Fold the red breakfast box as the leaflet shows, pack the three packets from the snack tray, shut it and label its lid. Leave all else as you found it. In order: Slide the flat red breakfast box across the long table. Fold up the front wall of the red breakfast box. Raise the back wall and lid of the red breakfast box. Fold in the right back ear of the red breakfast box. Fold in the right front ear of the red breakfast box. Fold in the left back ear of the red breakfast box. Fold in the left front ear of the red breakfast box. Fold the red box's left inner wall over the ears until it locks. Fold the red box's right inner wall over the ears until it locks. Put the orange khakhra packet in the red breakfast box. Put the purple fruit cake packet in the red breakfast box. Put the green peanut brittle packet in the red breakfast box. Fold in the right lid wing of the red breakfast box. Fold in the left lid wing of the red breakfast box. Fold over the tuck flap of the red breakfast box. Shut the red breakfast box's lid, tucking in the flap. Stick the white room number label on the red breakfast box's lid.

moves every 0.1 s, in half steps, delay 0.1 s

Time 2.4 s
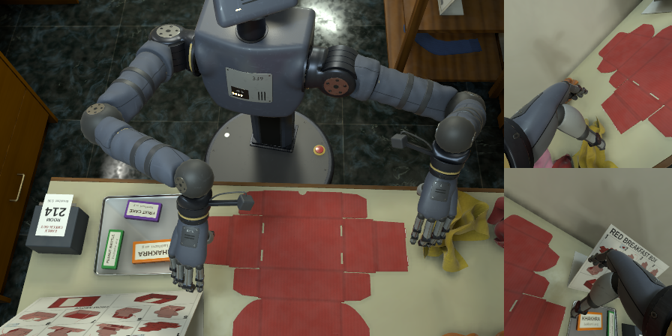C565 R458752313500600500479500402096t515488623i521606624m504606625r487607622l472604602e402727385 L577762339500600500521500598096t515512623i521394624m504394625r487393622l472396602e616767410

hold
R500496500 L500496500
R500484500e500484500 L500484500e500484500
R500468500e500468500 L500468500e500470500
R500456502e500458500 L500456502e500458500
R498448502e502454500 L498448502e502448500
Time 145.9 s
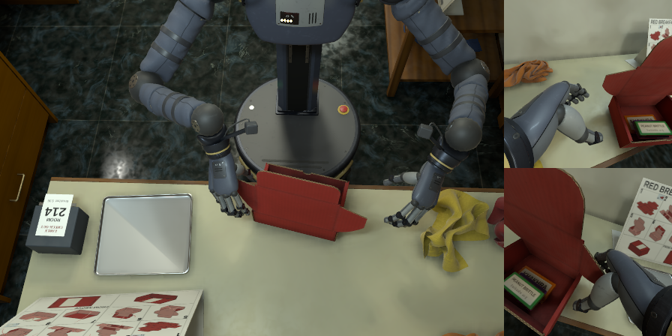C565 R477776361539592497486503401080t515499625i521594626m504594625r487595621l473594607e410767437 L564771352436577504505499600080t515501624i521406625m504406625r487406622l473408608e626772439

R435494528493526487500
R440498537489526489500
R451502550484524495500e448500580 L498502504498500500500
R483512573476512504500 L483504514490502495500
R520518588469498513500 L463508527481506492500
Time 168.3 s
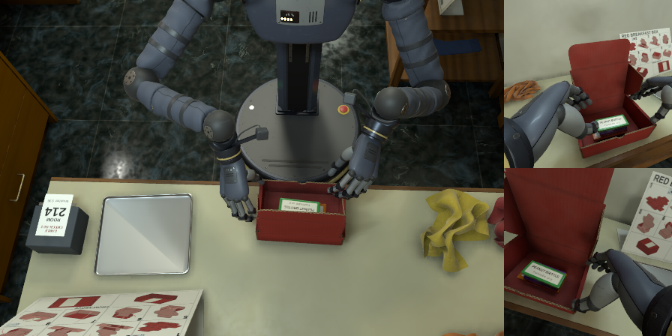C565 R485782360540592496487502401080t519499624i523595626m504594625r487595621l473594607e409763435 L530762363445582483503522597036t515479624i521428625m504427625r487426622l473426609e604784432

L444414503484492460500t501489498i500506499m500503499
L446416495485492463500t500497500i500502500m500501500
L451420481487492467500t500501500i500499500
L464432455490496475500m500499501
L477450426495498488500e471434467
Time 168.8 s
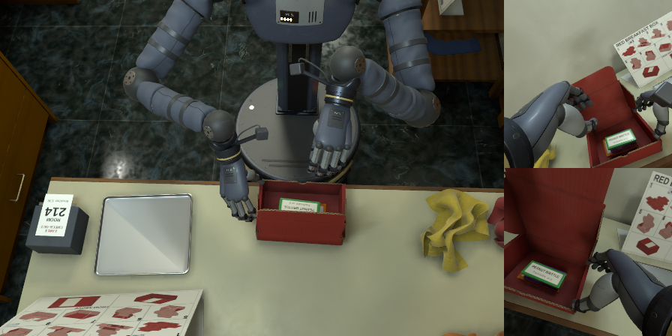C565 R485782360540592496487502401080t519499624i523595626m504594625r487595621l473594607e409763435 L517739364477592467506535593028t515474624i521432625m504430625r487429622l473427609e586761408

L489464407
L493474403
L495498421498502502500e501478494
L497530449496500502500e516504503
L501548470496500502500
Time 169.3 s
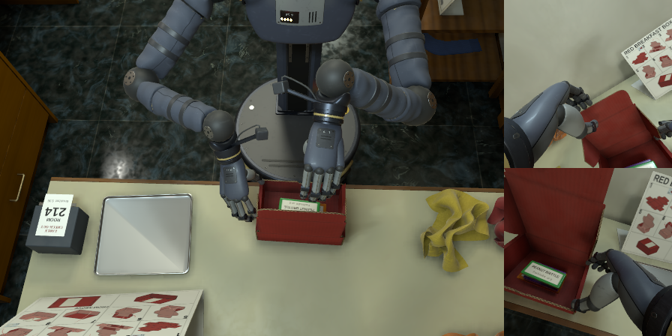C565 R485782360540592496487502401080t519499624i524595626m504594625r487595621l473594607e409763435 L513729344483592464508537592032t515477624i521429625m504430626r487429622l473427609e581748402

L500550480496500502500
L499538486
hold
L501508492
hold
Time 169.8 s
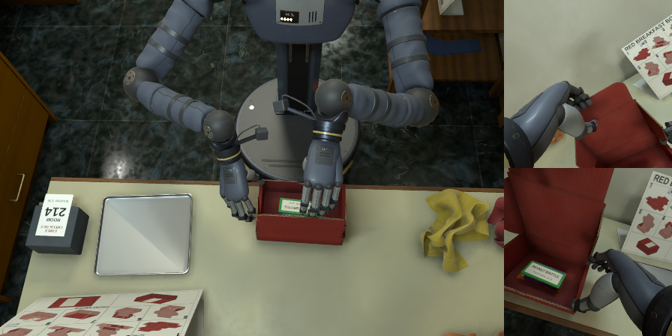C565 R485782360540592496487502401080t519499624i523595626m504594625r487595621l473594607e409763435 L513737340483591461508540591032t515477624i521429625m504430626r487429622l473427609e583753404

hold
hold
Lm500500499
L501506490
hold
Lm500499500
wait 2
L501486494m500498501
L501468492
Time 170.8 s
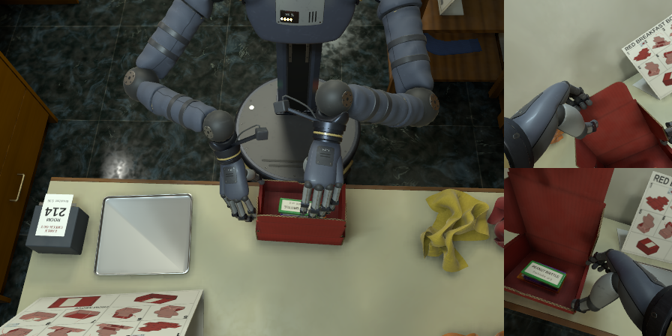C565 R485782360540592496487502401080t519499624i524595626m504594625r487595621l473594607e409763435 L514737340483591461508540591032t515477624i521429625m504430624r487429622l473427609e583754404

L499468484m500500501
L499480472
L498492462502500500500m500501500
L496504459
L497520472
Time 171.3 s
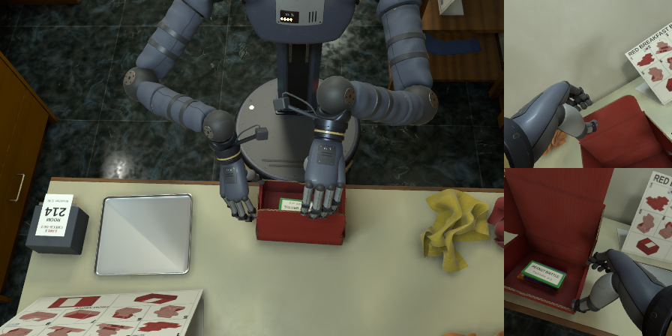C565 R485782360540592496487502401080t519499624i523595626m504594625r487595621l473594607e409763435 L514730336483591462508540591032t515477624i521429625m504430626r487429622l473427609e581748402

L499532486
L502538496
L502536500498500500500
L500526498
hold
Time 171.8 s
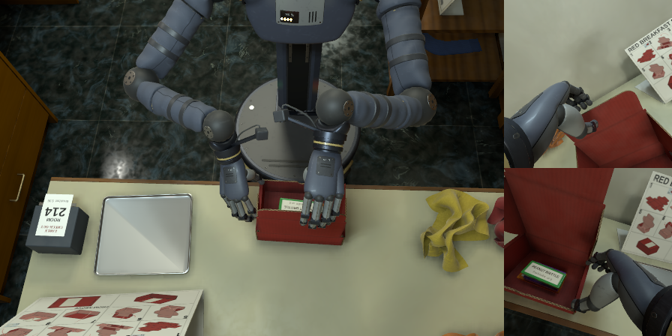C565 R485782360540592496487502401080t519499624i523595626m504594625r487595621l473594607e409763435 L513737334483591461508540591032t515477624i521429625m504430626r487429622l473427609e581752403

hold
hold
Lt500496500i500505500m500505500r500505500l500504500
hold
Lm500505500r500505500l500505500
Lt500497500i500505500m500506500r500505500l500505500
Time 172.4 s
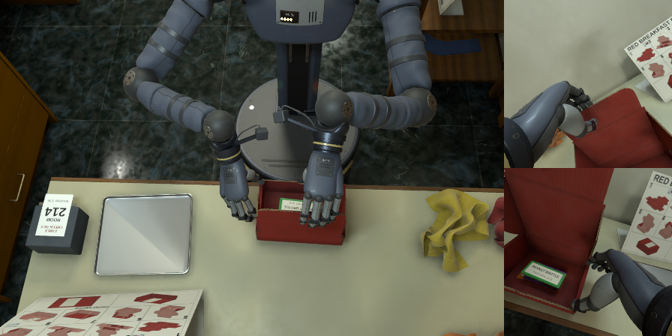C565 R485782360540592496487502401080t519499624i524595626m504594625r487595621l473594607e409763435 L513737334483590461508541591025t515473624i521434625m504434626r487433622l473431609e582753404

L501506494t500497500i500505500m500505500r500505500l500505500
Lt500497500i500505500m500506500r500505500l500505500
Lt500496500i500505500m500506500r500506500l500505500
Li500505500m500506500r500506500l500505500
Lt500496500i500505500m500506499r500506500l500506500
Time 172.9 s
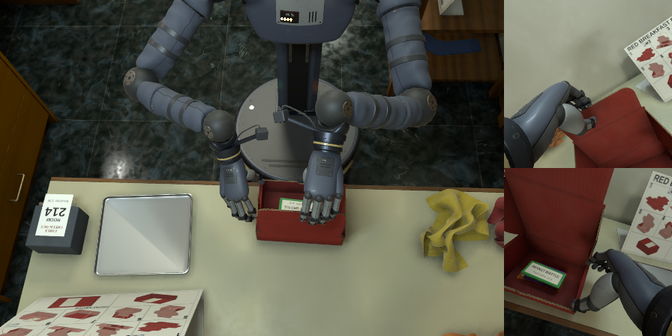C565 R485782360540592496487502401080t519499624i523595626m504594625r487595621l473594607e409763435 L513737334483590461508541591013t515469624i521441625m504442626r487441622l472438609e582753404

Lt500496500i500505500m500506499r500506500l500506500
Lt500496500i500505500r500505500l500506500
Lt500496500i500505500
Lt500496499i500503499r500504500l500501499
Lt501485494i499507496m500503498l501502499
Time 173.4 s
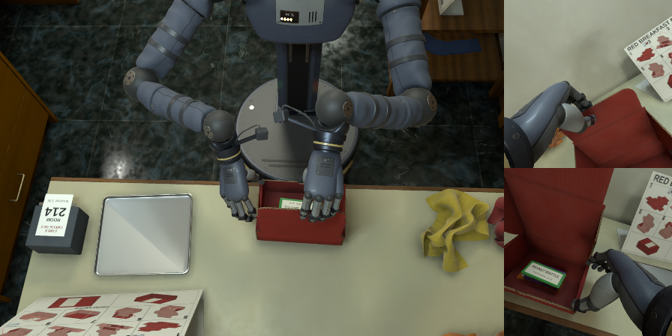C565 R485782360540592496487502401080t519499624i524595626m504594625r487595621l473594607e409763435 L513737334483590461508541591003t515466625i521447626m504449625r487449622l472445610e582753404

Lt503475489i499511494m500505497l501502499
Lt503473488i499511494m500506496r501506497
L500504498492498501500i499512495m501506497
L501506508476498504500
L503508516463500505500m501506497e536542523
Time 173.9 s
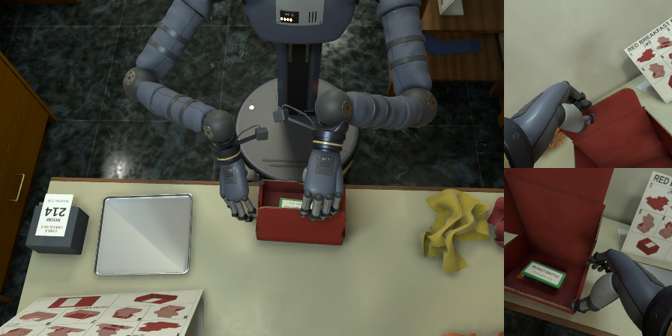C565 R485782360540592496487502401080t519499624i523595626m504594625r487595621l473594607e409763435 L513738335483588457507545589000t515463623i520449624m504450624r487450622l472445609e582754404

L502512520457500504500r502506497e540546528
L502514520455498504500
L502516520455498504500
L502522518455498504500
L503526516455498504500
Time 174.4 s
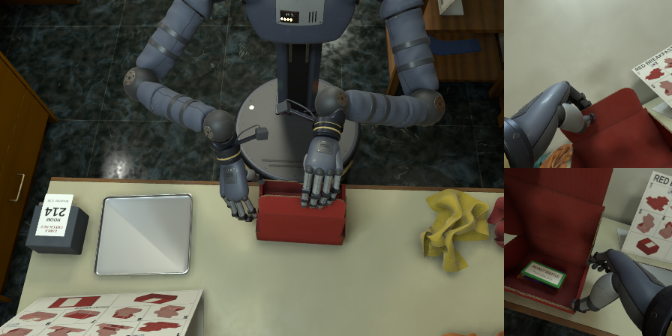C565 R485782360540592496487502401080t519500624i524595626m504594625r487595621l473594607e409763435 L514738341480563425506577564000t516463623i520448625m504450624r487450622l472444610e592766412

L501536512455498504500
L501548508455498506500t502476490l501504499e513560555
L500562502461498504500e507556555
L499572492470498503500e498550548
L498572482476498504500e493538537
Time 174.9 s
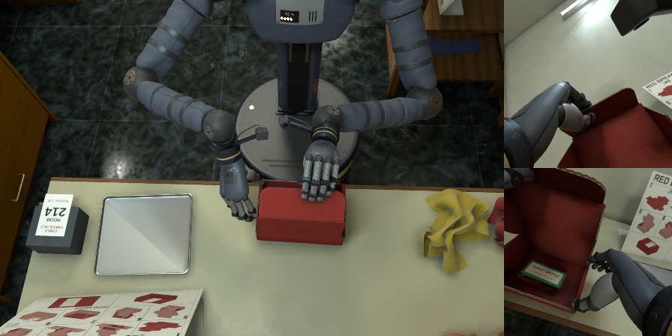C565 R485782360540592496487502401079t519500624i524595626m504594625r487595621l473594607e409762435 L514745346478528407503596528000t515461623i520449625m504449624r487449622l472447609e597781425

L498566476480500502500
L498550478486500503500
L497532484i500509496
hold
hold
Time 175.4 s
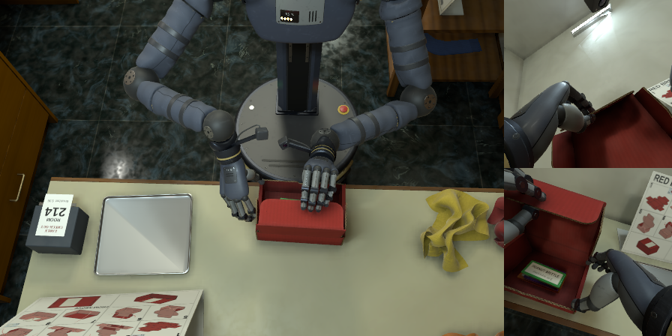C565 R485782360540592496487502401079t519500624i523595626m504594625r487595621l473594607e409762435 L514754344478512403501599512000t515463624i521450624m504449624r487450622l473448609e595787431

L496508496512498499500t502481492i499506497m500506497r501505498
L494496503522496498500t501493498i499502499m500502499r500502499
L489482513534492497500t500501500i500499500m500499500r500499500l500499500
L484472519543490496500t500502500i500498500m500497500r500498500l500498500
L485470513549494496500t501503500i500497500m500496500r500497500l500496500e467478461
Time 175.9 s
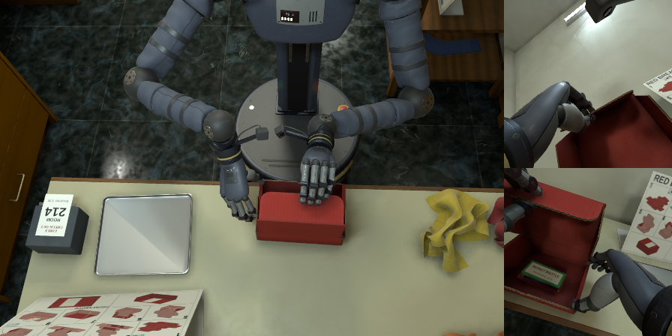C565 R485782360540592496487502401080t519500624i523595626m504594625r487595621l473594607e409762435 L514750348483529406502596529001t514465624i521449624m504448624r487449622l473448609e593788430

L492470501551498495500t501504500i500496500m500496500r500496500l500495500
L497472494551500495500t500511500i500486500m500487500r500481501l500489500
L499472490549500496500t500518500i500481501m500481501r501479500l498479501
L499472490549500496500t500516500i500479501r500478499l499482501e465440445
L499474490549500494500i500485501m500486501l500486500e479418440
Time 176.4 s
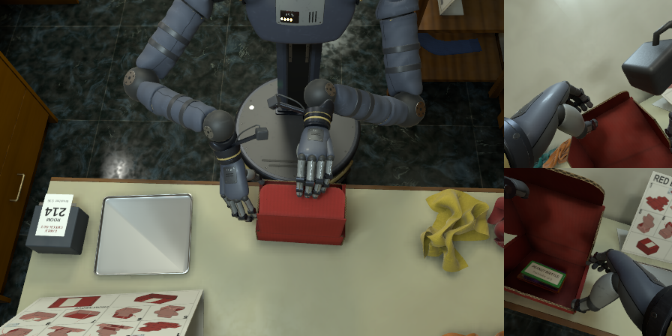C565 R485782360540592496487502401080t519500624i523595626m504594625r487595621l473594607e409763435 L512743350487568428505574568032t515479624i521432625m504431625r488429623l472430610e584779419

L499474488549500496500r500494499l501491499e489404441
L500478482549500496500e493402447
L499486472549500496500l500497500e492406457
L498494462549500496500e491410467
L496500455549500496500e490408473
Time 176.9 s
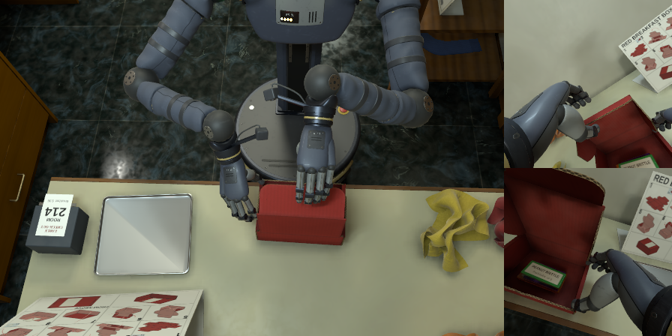C565 R485782360540592496487502401080t519499624i523595626m504594625r487595621l473594607e409763435 L512737348490593464507536593050t515486624i521421626m504421625r488420622l473418609e580754404

L496504455547500496500e486412479
L493512463545500494500e481422486
L490526473541500492500e477436492
L489544493533500491500e488458497
L489560511523500490500e498478498
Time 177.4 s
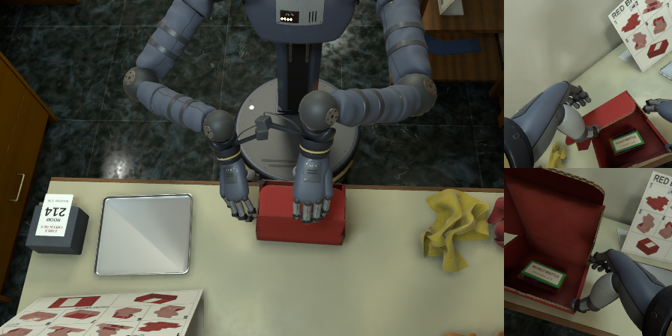C565 R485782360540592496487502401080t519500624i523595626m504594625r487595621l473594607e409762435 L510740342496600505508495600050t514486624i521421626m504421625r488420622l473418609e575732399

L494562526513500493500e518492500
L499556536502500496500t501499501e540502504
L502560544492500499500t502498501e550524507
L502574542482500500500t502494500m500495503e547546508
L503578536476500502500i500503500m500494505r500506500l500507500e549556513
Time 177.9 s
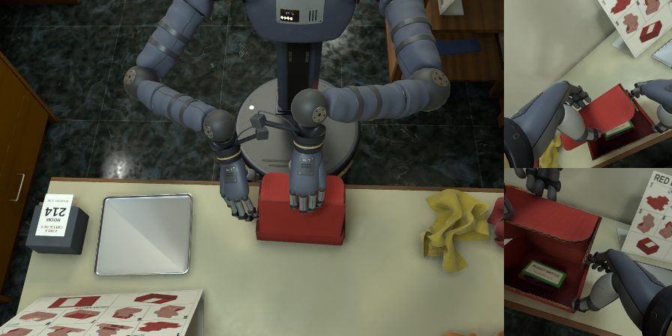C565 R485782360540592497487502401079t519501624i524597626m504594625r487595621l473594607e409762435 L510751353500600504508496600055t514496625i521421626m504430619r488420622l473418609e582729399

L501580528474500504500t502478498i500507499m500493506e543554514
L500578518472500503500t502467496i500512498m500492507r500499500l500499500
L499566512470502503500t501474495i500510498m500494503
L501554514466502503500t500506501i500493501m500494501l500495500
L501556514466500503500t500513502i500490501
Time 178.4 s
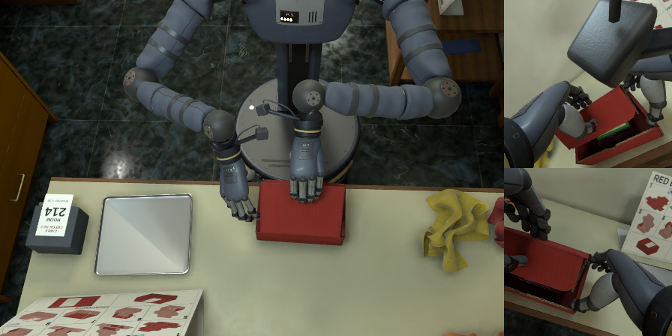C565 R485782360540592496487502401080t519500624i523595626m504594625r487595621l473594607e409763435 L510766360498597475508525596032t515474623i521429624m504426624r488421622l473419609e592741402

L499554508470500503500t500516502i500490501m500495501e510550517
L500544502476500502500t500509500i500495500
L500526498486500501500t500504500i500499500
Li500502500m500501500
Lt500498500i500503500
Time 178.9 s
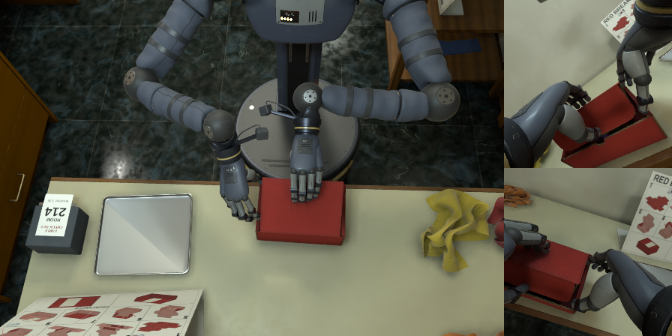C565 R485782360540592496487502401080t519500624i523595626m504594625r487595621l473594607e409762435 L510775363497589454507546589059t515493624i521418625m504420625r488420622l473418609e595751406

Lt500496500
R502542500 Lt500494500m500501500
R502532498 Lt500493500
R500520496502504504500 L501508494t500492500
R498512498489510505500 L500516500510500501500t500491500i500502500m500502500
R496506502480516504500 L501524508516500499500t500491500
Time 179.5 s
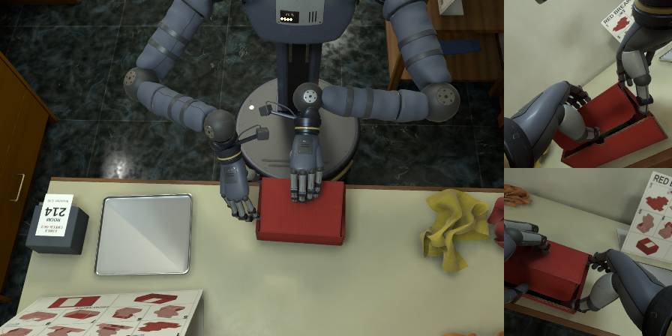C565 R485782360539592496486502401080t518499624i523595626m504594625r487595621l473594607e409762435 L510775363497589454507546589056t515491624i521420625m504420625r488420622l473418609e595751406

R498508504484512503500t496502501i500499500 L502524520512500499500t501491500
R500510502t495503501 L503522530
R502508498 L504520526500500500500t501494500
R502508498t494503500i500500499 Lt500501500i500502500m500504500
Rt495504500 L500508504t499504500i500503500m500505499
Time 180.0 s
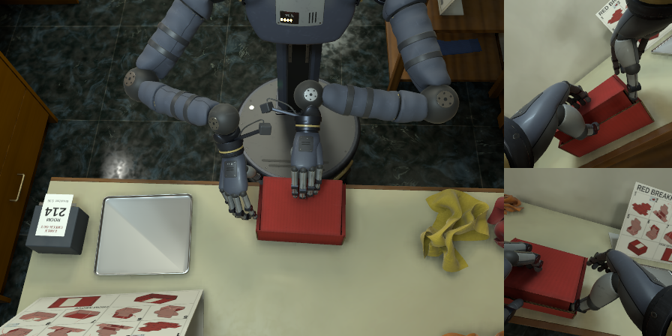C565 R484781360537592485479493403082t517497625i521594626m504594625r487595621l473594607e408764436 L511779368497592460507540591047t516481625i521420625m504418626r488420622l473418609e595754407

R500500500500500500500t495504500 L500500500500500500500m500506499
Rt495505500
Lm500505499
R500502500t501500500 Lt500501500
hold
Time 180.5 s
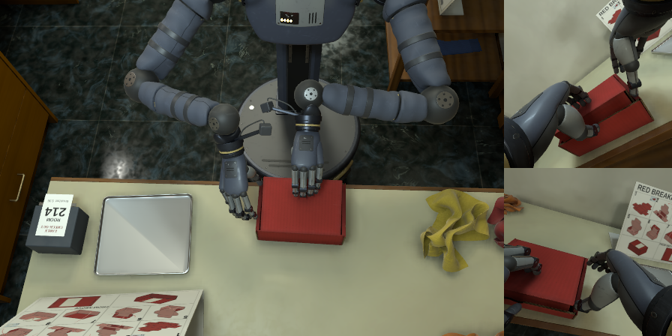C565 R484781360537592485479493403078t512501624i521594625m504594625r487595621l473594607e409764436 L511779368497592460507540591048t515485624i521422626m504421625r488420622l473418609e595754407

Rt502499500 Li500499500m500502500
R502500500498500502500t502499500 L499510508
R502496500496500504500t502499500 L498520522498500500500
R498488500t503499500 L498530524
R492478501t501499500 L501532514504502500500
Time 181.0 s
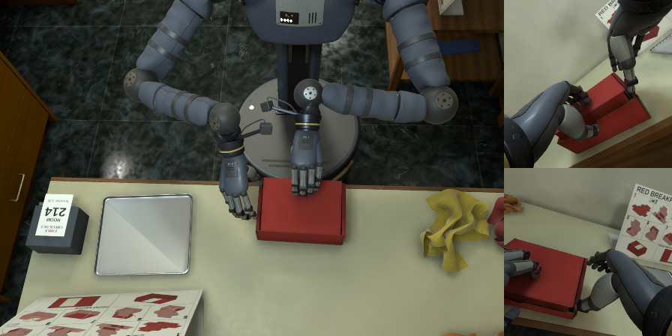C565 R484780360536592484479491403079t514500624i521594625m504594625r487595621l473594607e409764436 L511781370497591459507541591049t515485624i521421626m504421625r488420622l473418609e595755408

R492480501 L501524506m500502500
R496492500
L500504500
hold
Rt500502500i500497500m500498500r500498500l499498501 Lt500498500i500502500m500503500r500502500l500501500
R494486503498502502500t500510500i500489500m500490500r500489500l500490502 L500488500t500490500i500510500m500511500r500510500l500509500
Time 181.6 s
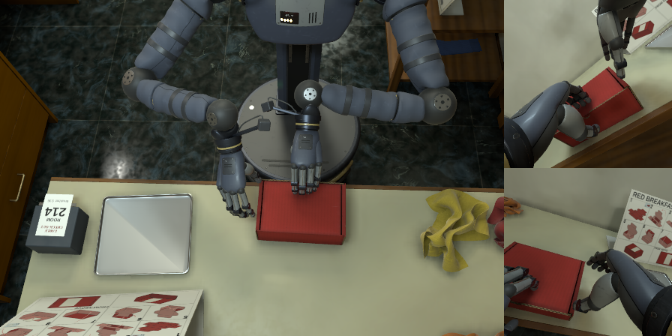C565 R483777360536592483479491403080t515499624i521594625m504594625r487595621l473594607e408762436 L511785372496592461508540591049t515485624i521421626m504421625r488420622l473418609e596758409

R483468508496502504500t500512500i500487500m500488500r500487500l500488502 L500466500t500488500i500512500m500512500r500512500l500511500
R456466520491502507500t500512500i500487500m500488500r500488500l500488501 L507454491502512498500t500488500i500513500m500512500r500512500l500511500e519466494
R424480535485506513500t500511500i500487500m500488500r500488500l500489500 L514458477504528496500t500491500i500506500m500506500r500505500l500509500e552452501
R408490544482508516500t500510500i500488500m500488500r500488500l500489500 L521470468505542494500t500496500i500505500m500504500r500505500l500505500
R406492544480508518500t500510500i500494500m500489500r500490500l500497500 L525482464505548494500t500500499i500502500m500501500l500504500
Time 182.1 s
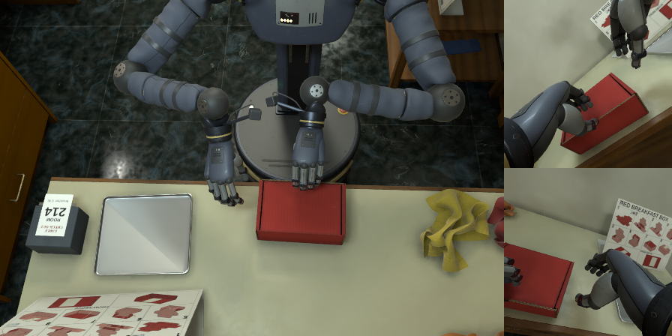C565 R473771364530592476477483404050t515513624i521578625m504579626r487579621l473579610e401759442 L512778370494593463518538591021t515472625i521435626m504435626r488434622l473432609e601751408

R406494542480506520500t500509500i500496500m500494500r500495500l500496500e433464590 L528488460506552497500t501494498i500505499m500503499
R402498539480506520500t500501500m500499500r500498500e437454599 L528490460506554497500t500499500i500501500m500501500
R400502535480508518500t500499500i500500501m500499500l500501500e444448601 L528490460504552496500t500494499i500503499m500502499
R399506529480508518500t500501500i499500500r500499500l500499500 L526490460505552494500t501491498i500505498m500503499
R402510521480508518500t500507499i500498499m500497499 L526490460507550495500t500501500i500499500m500499500
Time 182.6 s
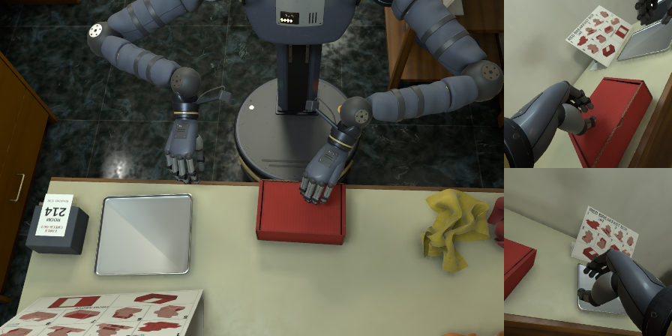C565 R446770374511590457475460412033t515522625i521570625m504569626r487570621l473572610e383749467 L519774360484595473560531574014t515468624i521439625m504438625r488437622l473435609e619740415

R408512516482508516500t500501500i500498500m500499500 L526488460506546497500m500499501
R410514514482508516500t500504499i500496499 L524490460504544496500t499506502m500498501
R408514514480506516500t500499500i500500501m500501500 L522490462504546496500
R406516513480506518500 L521490464504548496500i500499500
R402518513480508518500 L521492464504550496500
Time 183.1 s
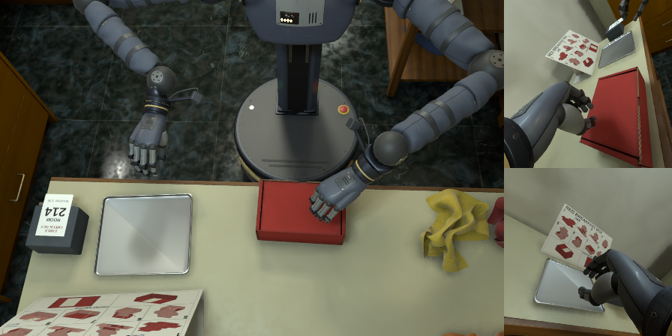C565 R419773378494580441478441422026t515526624i521567625m504568625r487569621l473571610e377732487 L525771350479597487587524542015t515469624i521438625m504438625r488437622l473435609e619733414

R398518513480508518500 L519492466504548496500
R396516513480508518500 L515492473504538496500
R396516513478508520500 L510496483502526496500
R398516515478508520500 L505498492500512498500
R398516515478508518500
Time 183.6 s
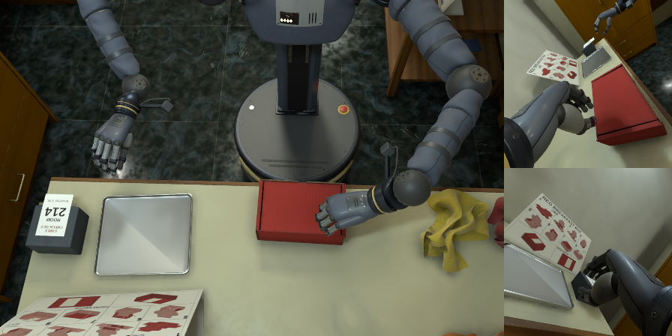C565 R390777381476565428485424436028t515525624i521569626m504568625r487569621l473571610e377721493 L530769342479598499598521508016t515469625i521438625m504438625r488437622l473435609e607735407

R398516513478508518500 L502500498500500500500
R401520509480508518500
R406522495482508518500
R423522481485508515500
R457522466491504507500
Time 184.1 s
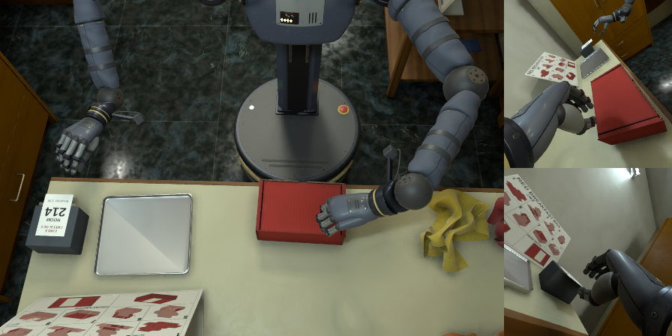C565 R362781383461545420495412453028t515525624i521569626m504568625r487569621l473571610e377727492 L530769342479598499598521506016t515469625i521438625m504438625r488437622l473435609e606735406

R486516461
R500508476
R503502492
hold
hold
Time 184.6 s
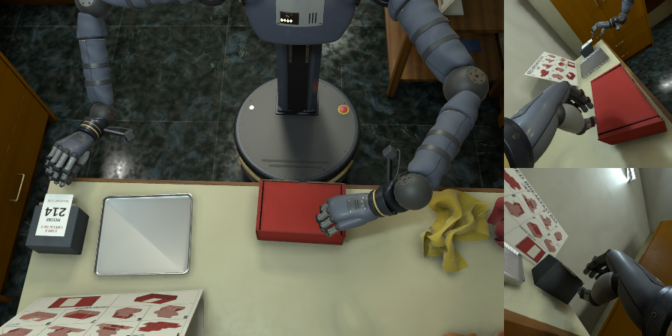C565 R357785377458541419498410456028t515525624i521569626m504568625r487569621l473571610e378737488 L530769342479598499598521506016t515469625i521438625m504438625r488437622l473435609e606735406

hold
hold
L500498504
L499496506
L501496506
hold
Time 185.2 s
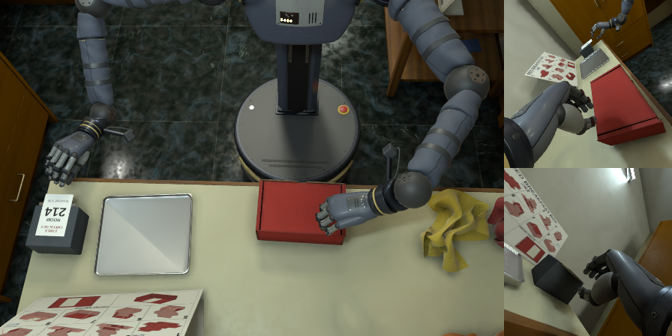C565 R357785377458541419497410456028t515525624i521569626m504568625r487569621l473571610e378737488 L530769343479598499598521506016t515469625i521438625m504438625r488437622l473435609e606735407

hold
hold
R499500486t500504500i500493499m500495500r500495500l500495500
R499500472
R499500464i500493499m500495500r500495500l500495500
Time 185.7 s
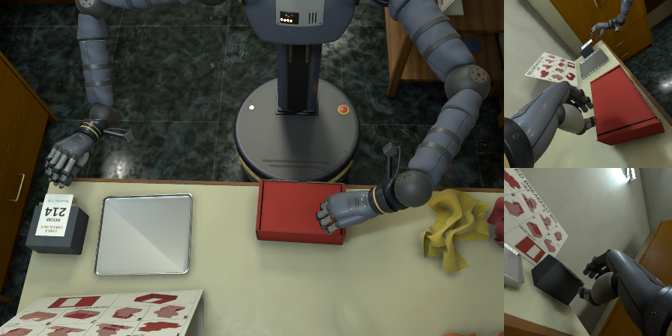C565 R357785375458541419497410456024t515527624i521565626m504566625r487566621l473569610e378738487 L530769343479598499598521506016t515469625i521438625m504438625r488437622l473435609e607735407

R497500464t500503500i500495500m500495500r500495500l500494500
R497502466t500503500m500495500r500495500l500494500
R499500470t500503500i500496500m500495500r500495500l500494500
R501500484t500504500i500495500m500495500r500495500l500494500
R500500496i500495500m500495500r500495500l500494500
